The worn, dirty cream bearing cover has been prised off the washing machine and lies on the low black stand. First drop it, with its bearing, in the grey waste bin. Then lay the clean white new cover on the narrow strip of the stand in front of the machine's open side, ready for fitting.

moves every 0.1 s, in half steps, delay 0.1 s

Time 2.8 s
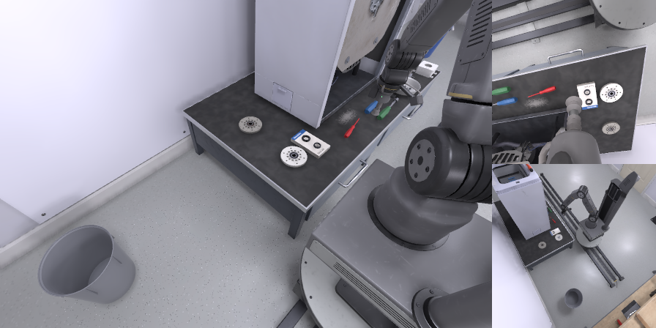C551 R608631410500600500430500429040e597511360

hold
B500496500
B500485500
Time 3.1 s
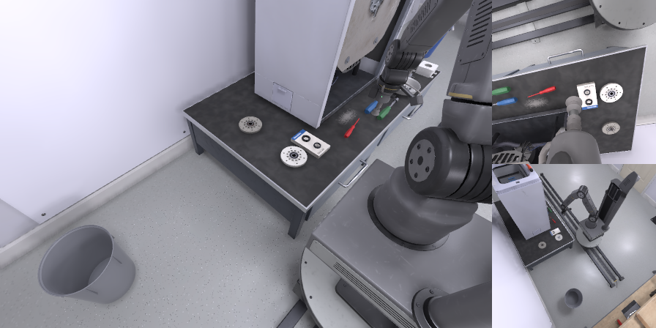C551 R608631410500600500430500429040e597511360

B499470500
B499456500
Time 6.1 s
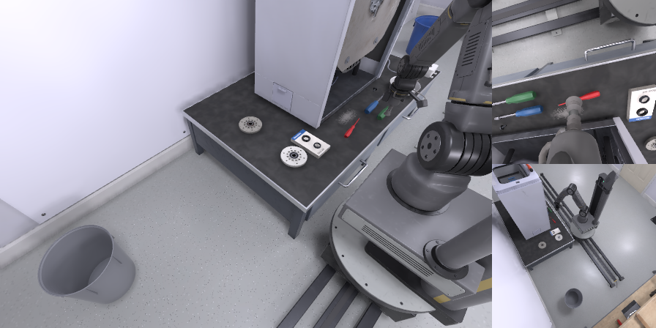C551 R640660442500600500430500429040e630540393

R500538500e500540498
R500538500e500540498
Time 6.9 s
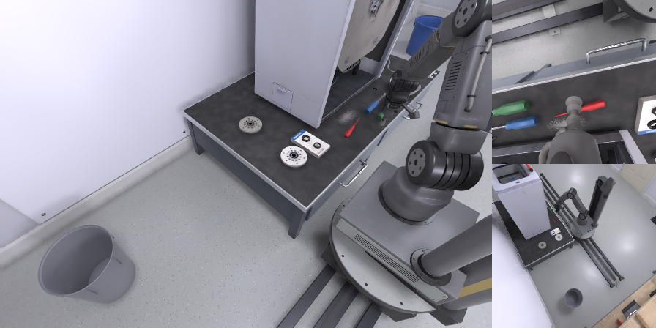C551 R640671442500600500430500429040e629551391

hold
R474502493
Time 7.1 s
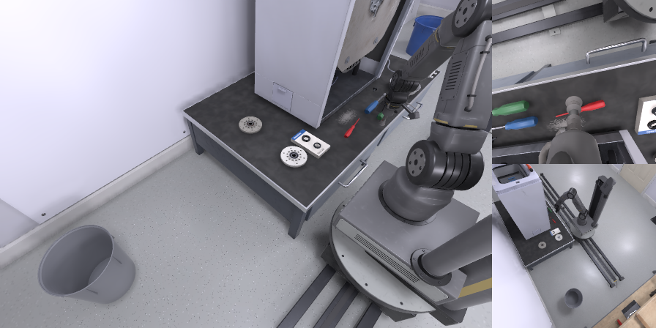C551 R640671441500600500430500429040e630551392

R446504484
R424504478
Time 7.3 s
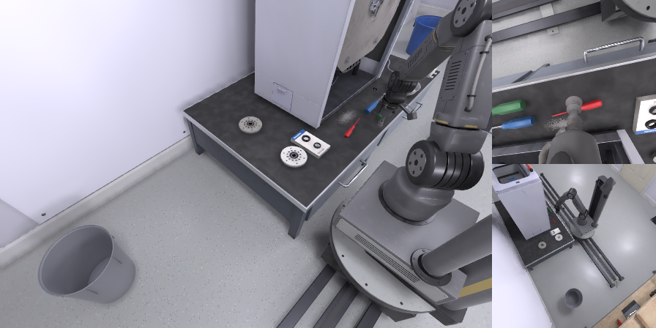C551 R636671440500600500430500429040e628550391

R411504472
R403504470
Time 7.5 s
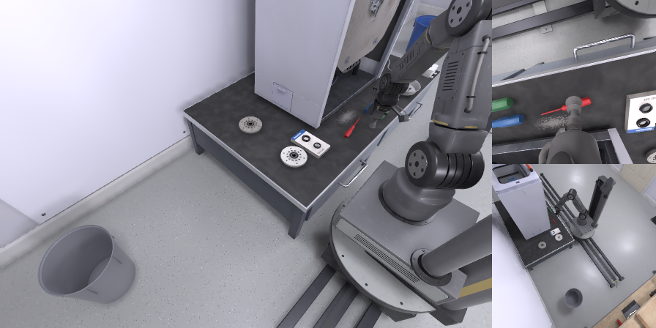C551 R627672438500600500430500429040e625549390

R403506470
R401506470
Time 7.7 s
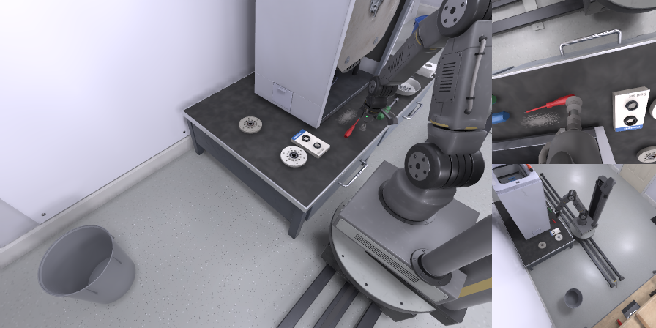C551 R616672434500600500430500429040e619548389

R401504472
R402504476
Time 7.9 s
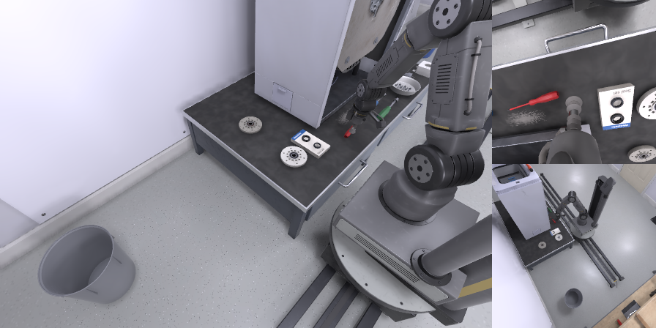C551 R605673431500600500430500429040e614548388

R401506480
R400506487
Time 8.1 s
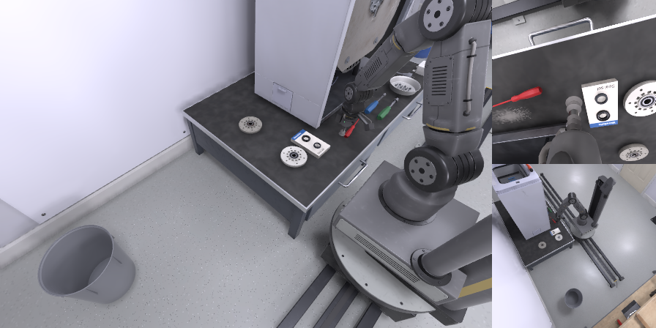C551 R594673429500600500430500429040e608548386

R399504495
R400504507
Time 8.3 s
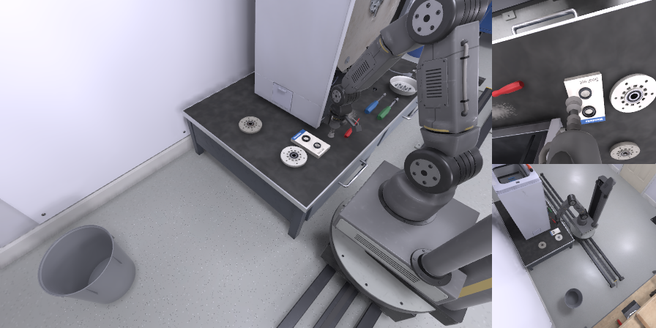C551 R583674427500600500430500429040e602549386

R399506517
R401506525
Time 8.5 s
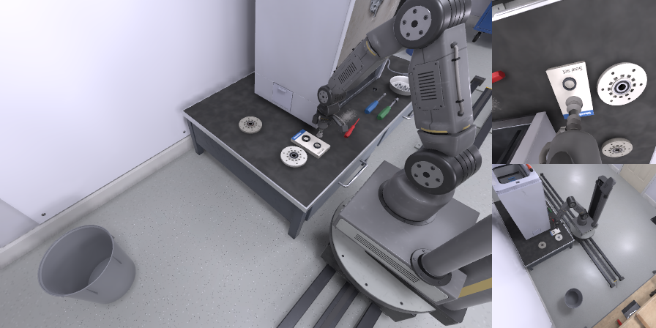C551 R572674429500600500430500429040e597551386

R402504533
R408504540
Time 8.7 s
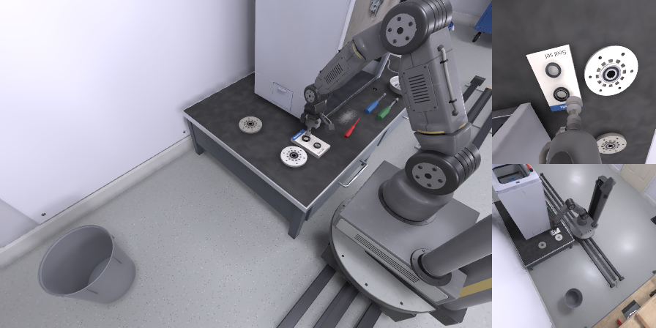C551 R560675432500600500430500429040e591555388

R409506546
R411506547
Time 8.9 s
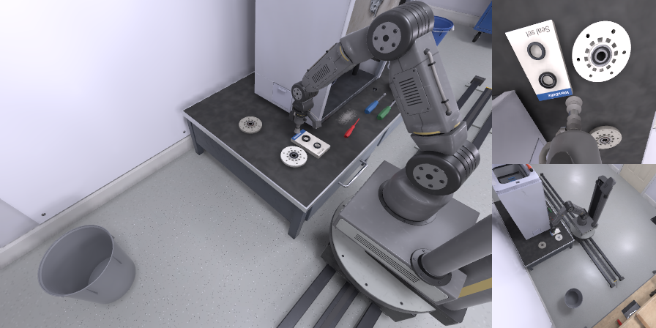C551 R550675436500600500430500429040e586559390

R412504549
R410504550
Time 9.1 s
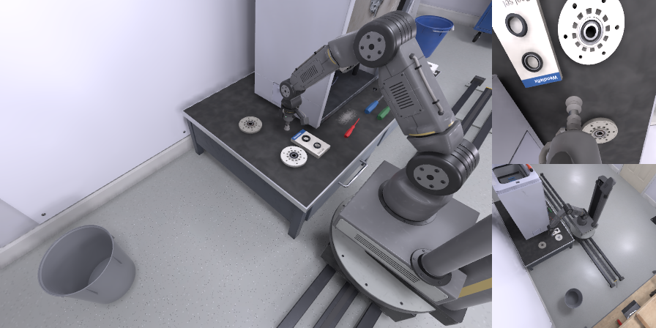C551 R540676442500600500430500429040e581564392

R410506550
R412506549
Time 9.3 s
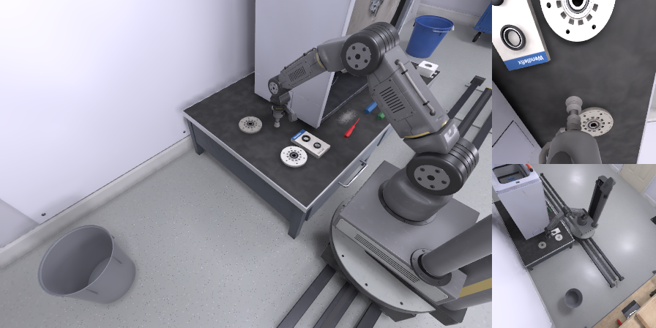C551 R530676447500600500430500429040e576571395

R413504547
R428504540
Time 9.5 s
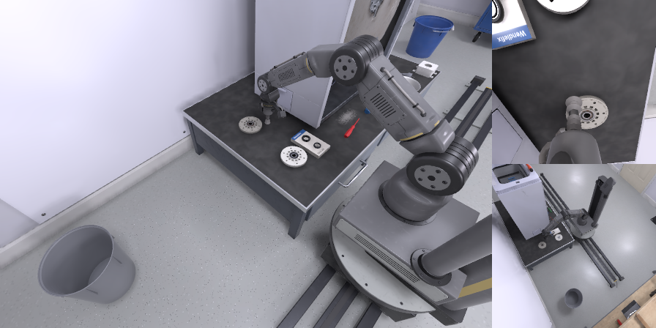C551 R520677453501600500430500429040e571579398

R447502531
R469500518
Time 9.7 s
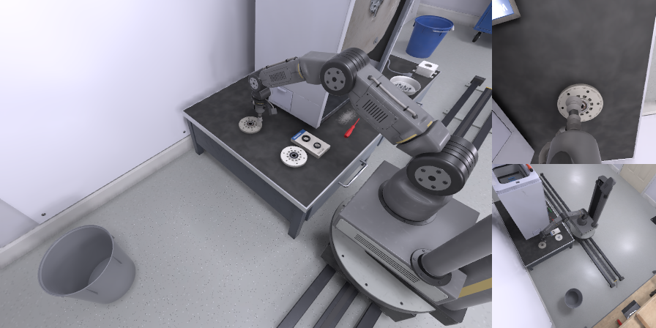C551 R513677457501600500430500429040e567588400

hold
R498500502
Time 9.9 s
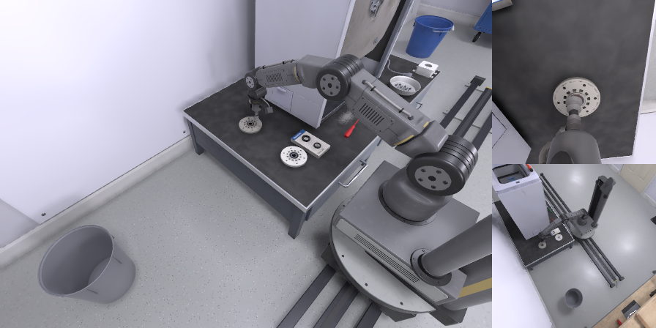C551 R510677458500600500430500429040e566593400

hold
hold
hold
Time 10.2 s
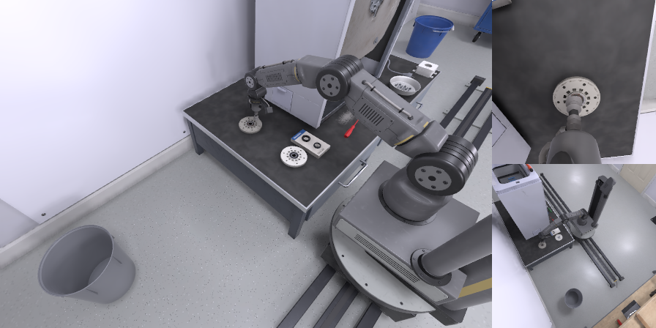C551 R510677459500600500430500429040e566593401

R500526500500500500460
R500550500
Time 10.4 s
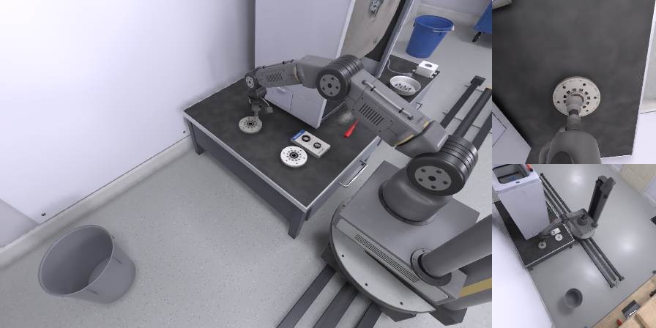C551 R510678459500600500430500429040e566593401

R500558500
R502554500
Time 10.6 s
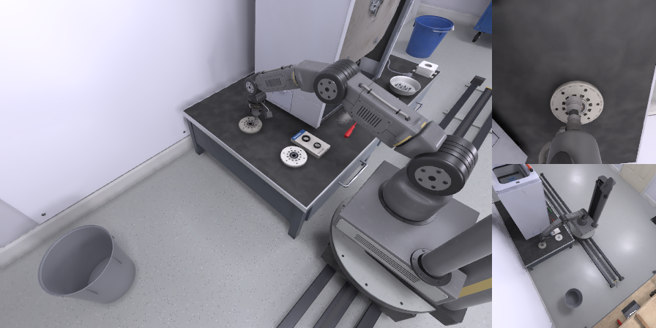C551 R510684459500600500430500429040e565597401

R500542500
R500526500
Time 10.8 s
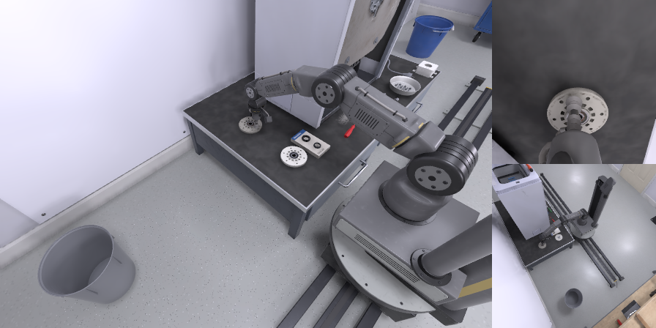C551 R511690459500600500430500429000e564601402

R500512500
hold
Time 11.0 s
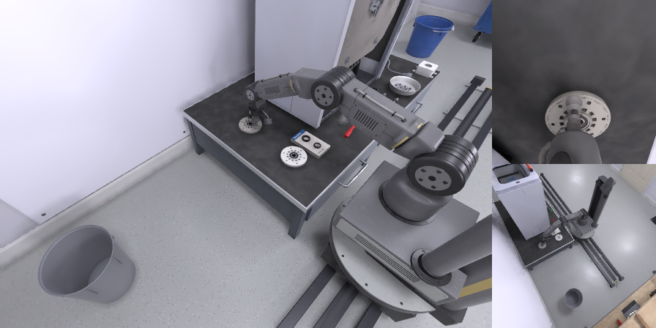C551 R510692459500600500430500429000e564603402

hold
R500488500
R500468500
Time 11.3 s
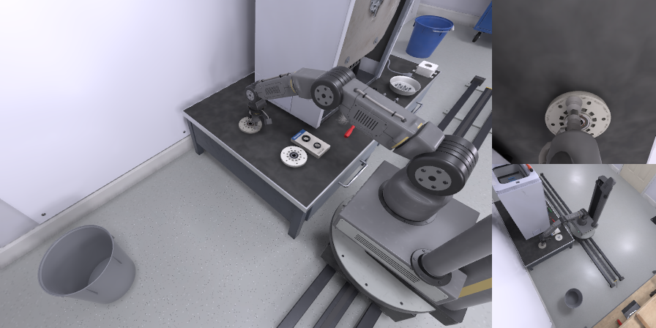C551 R510692459500600500430500429000e564603402

R500440500
R500426500
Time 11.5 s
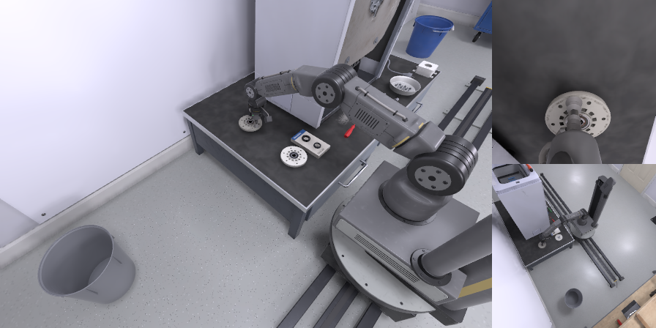C551 R510687459500600500430500429000e565600402

R500432500
R500450500
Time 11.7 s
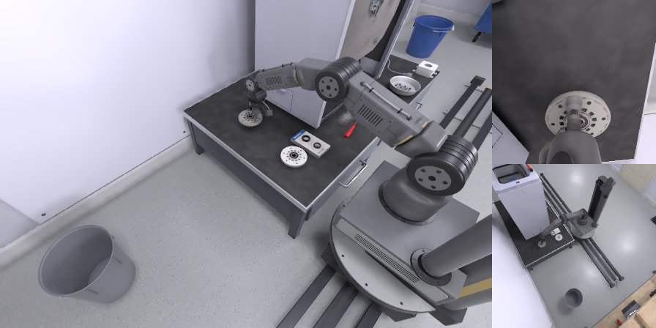C551 R510679459500600500430500429000e565595401

R500472500
hold
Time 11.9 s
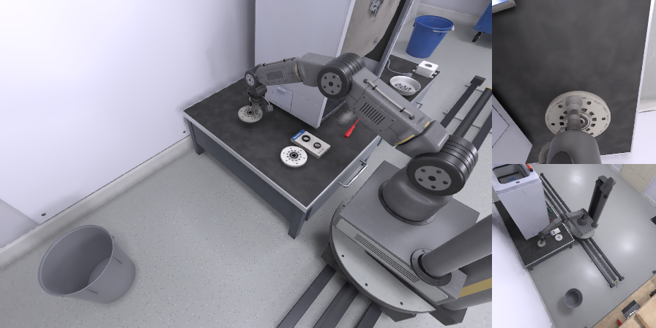C551 R510674459500600500430500429000e566591400

R500498500
hold
B500501500
B500504500
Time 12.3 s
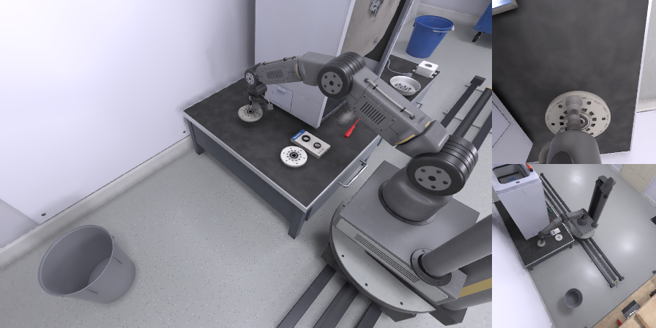C551 R510674458500600500430500429000e566591400

B500508500
B500514501
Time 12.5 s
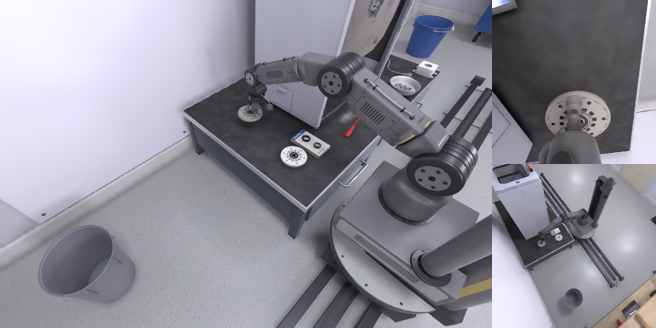C551 R510674458500600500430500429000e566591400

B501520501
B501526501
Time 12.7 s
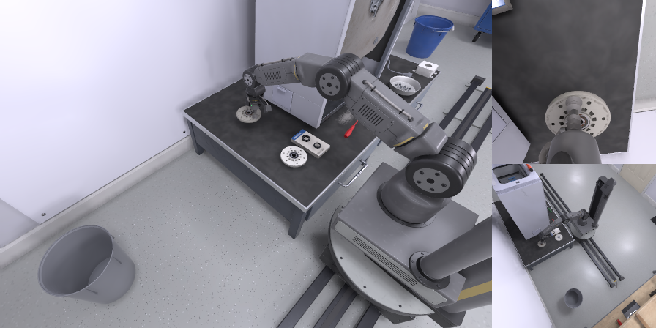C551 R508674456500600500430500429000e564591398

B500531502
B500536502
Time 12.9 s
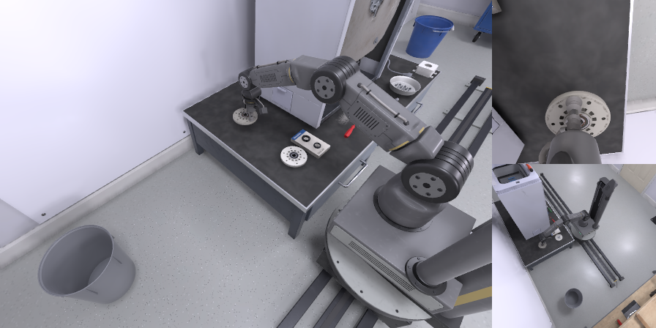C551 R504674452500600500430500429000e560591394

B501541502
B501546502
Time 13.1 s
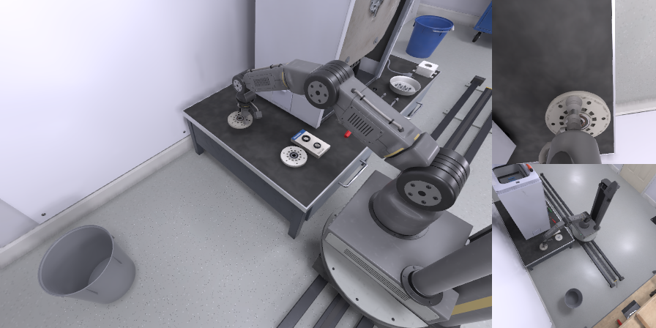C551 R498674446500600500430500428000e554591388

B501550503
B502553503
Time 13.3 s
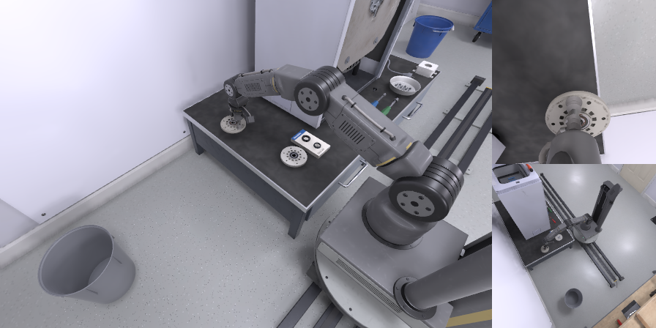C551 R490674438500600500430500428000e546591381

B501557503
B501561503
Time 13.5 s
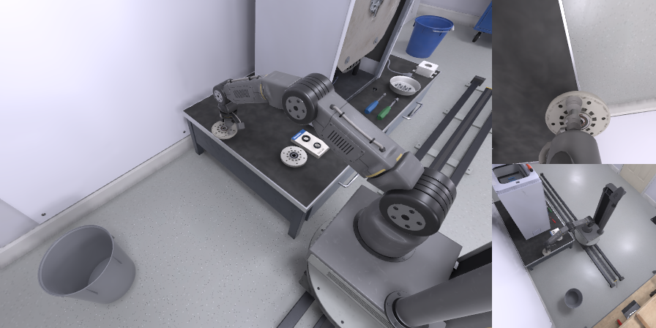C551 R481674430500600500431500428000e538591372

B502564503
B503566503
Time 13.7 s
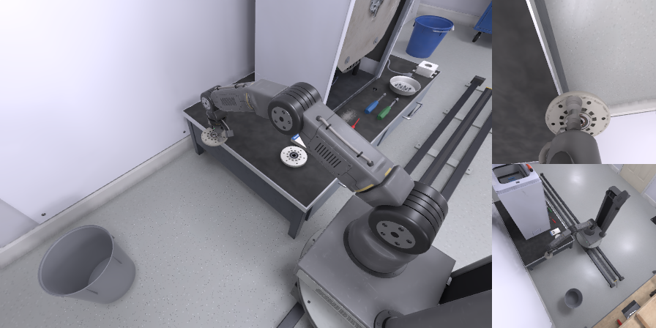C551 R471674419500600500431500428000e528591362

B503568503
B502570503
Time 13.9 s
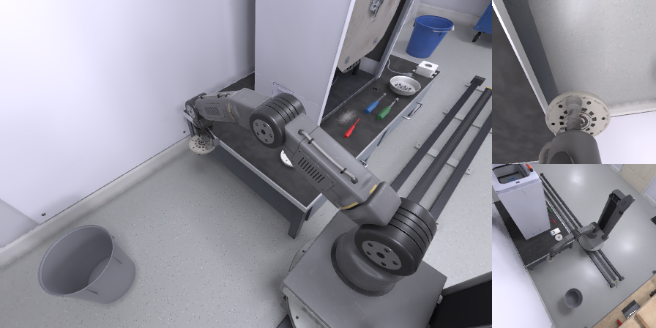C551 R460674409500600500431500427000e517591352

B503571504
B503572504
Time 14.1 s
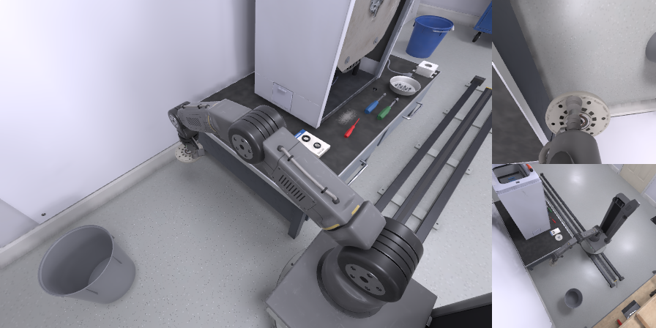C551 R448674397500600500432500427000e505591340

B503572504
B504571503
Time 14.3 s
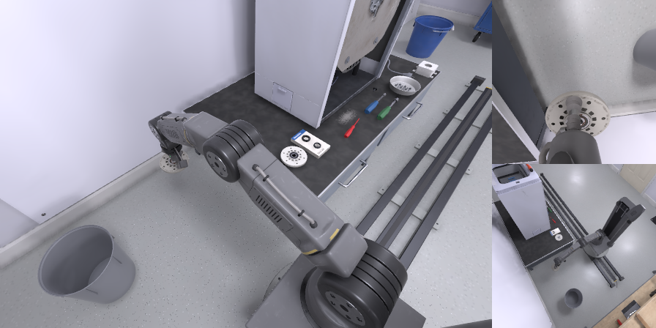C551 R436674385500600500432500426000e494591328

B504571503
B503570504
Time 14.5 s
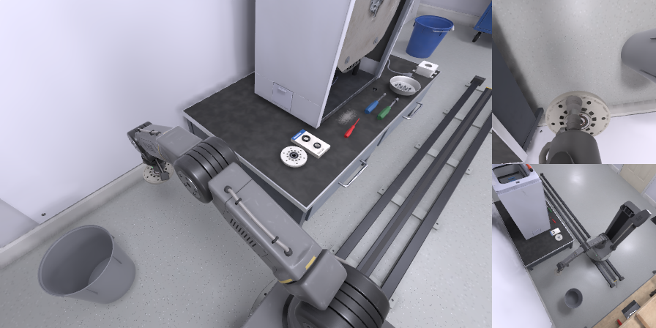C551 R424674373500600500433500426000e482591317

B503568504
B505565503
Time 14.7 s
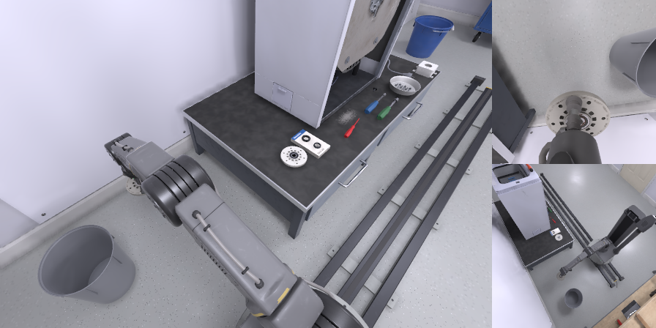C551 R412674361500600500433500426000e470591305

B505563503
B503561503
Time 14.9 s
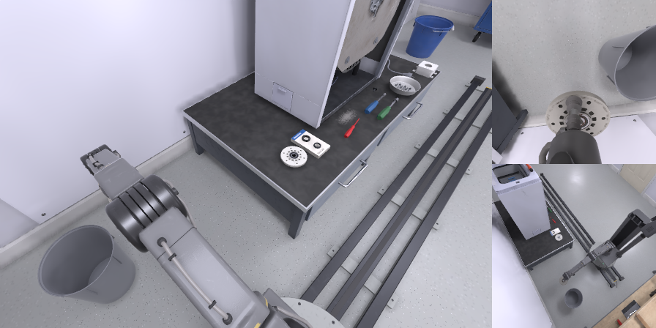C551 R400674350500600500433500425000e459591295

B503557503
B504553503
